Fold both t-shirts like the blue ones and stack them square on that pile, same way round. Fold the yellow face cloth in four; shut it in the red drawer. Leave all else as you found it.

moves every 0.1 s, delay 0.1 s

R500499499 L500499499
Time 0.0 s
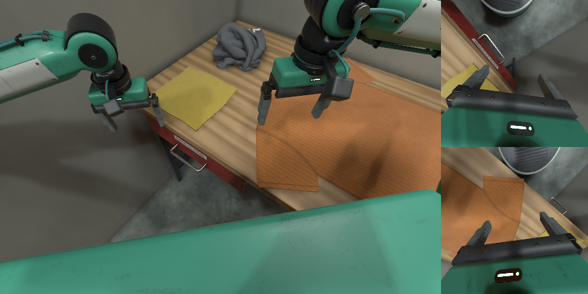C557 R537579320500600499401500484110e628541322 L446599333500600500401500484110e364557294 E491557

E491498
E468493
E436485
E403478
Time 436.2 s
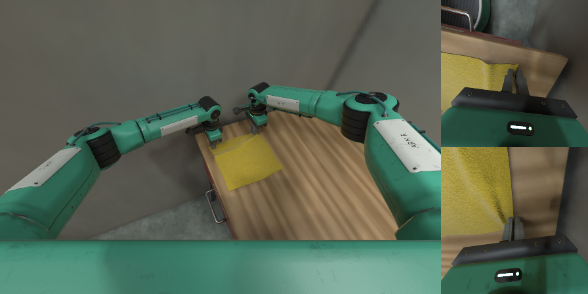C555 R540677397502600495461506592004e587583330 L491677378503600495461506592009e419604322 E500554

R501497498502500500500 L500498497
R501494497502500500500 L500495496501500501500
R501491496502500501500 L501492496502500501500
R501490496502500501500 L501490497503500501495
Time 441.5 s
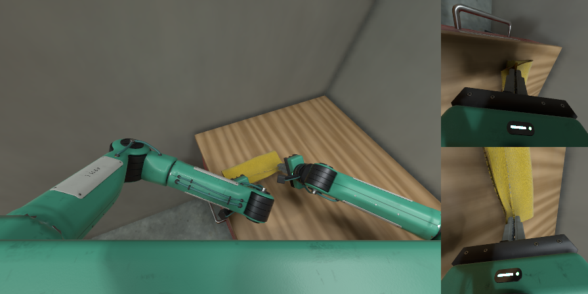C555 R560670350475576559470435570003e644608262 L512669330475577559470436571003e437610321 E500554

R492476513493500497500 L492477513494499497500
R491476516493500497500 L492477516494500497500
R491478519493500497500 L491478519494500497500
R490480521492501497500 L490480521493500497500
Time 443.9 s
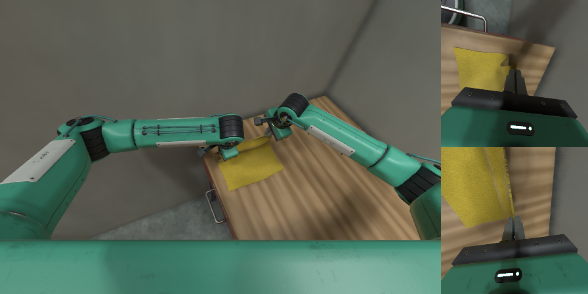C555 R549655375487594531463467587003e624608297 L501655356487594531463466586003e416597325 E500554

R507507481503500501500 L507508481503500502500
R506508482504500501500 L507509482503500502500
R506510483504500502500 L506511483504500501500
R506513483504500502500 L505513483505500501500
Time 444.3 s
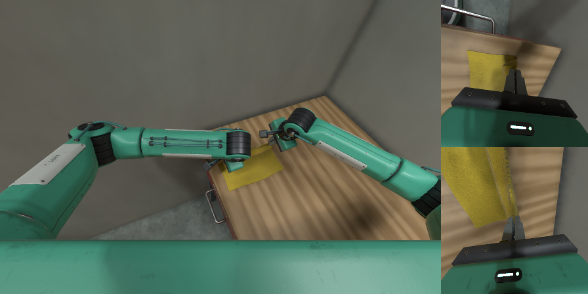C555 R553660367485592537464460584003e632609287 L504660347484592537464460584003e421602323 E500554

R506514484505500502500 L506514483505500502500
R505515486505500501500 L505514485504500502500e511507498
R504515488503500501500 L504514488503500501500
R502513491502500501500 L503513491
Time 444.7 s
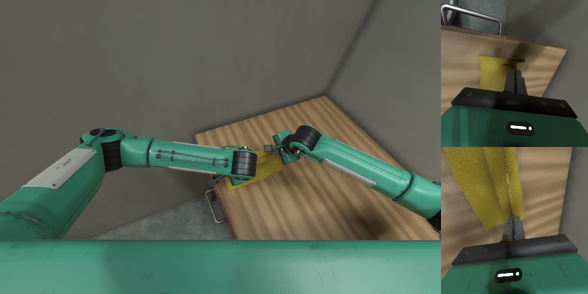C555 R555666362483589542465455582003e635610280 L507666342482589542465454582003e424605323 E500554

R502509494 L501510494501500500500
R501505496 L500506496
hold
hold
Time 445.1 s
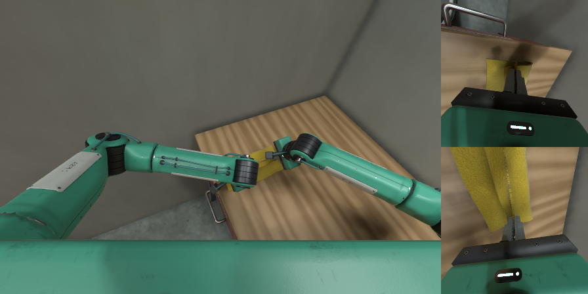C555 R556670359482589543465454582003e636611277 L508670340482588543465453581003e426608321 E500554

hold
hold
R499499499
R498499499 L498499499
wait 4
R500498500500500500510 L499499500500500500510
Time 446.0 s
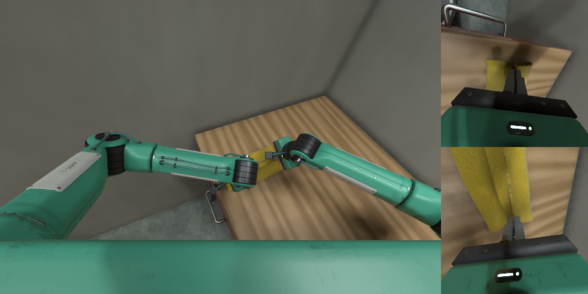C555 R556670359482589543465454582003e636611277 L507670340482588543465453581003e426608321 E500554

R500498499499500500507 L499499499499500500507
R500498499498500499507 L500498499498500499509
R499499498498500499500 L500499498498500499500
R499499497498500499504 L500499498497500499507
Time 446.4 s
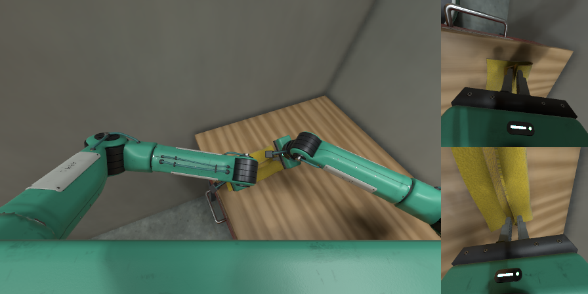C555 R556669359483590541465456582014e636610278 L508670340483589541465455582014e426608321 E500554

R500499496496500498500 L500499497496500499500
R501499495494500498500 L501499495495500498500
R501499494493500497500 L502500493493500497500
R502500491493500496500 L502500491492500496500
